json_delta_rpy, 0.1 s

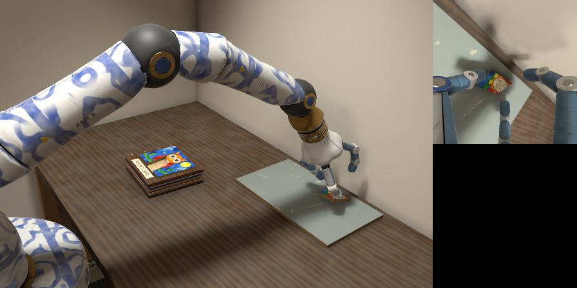R 784 -78 57, 50 -11 -86, 20 -95 24, 65, tips 0 -41 142, 35 20 142, -35 20 142. Base. Camera 67 -632 596, 50 73 -46, 83 -56 1

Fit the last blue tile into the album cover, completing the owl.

{"arm": {"position": {"x": 3.5, "y": -1.3, "z": -6.0}}}
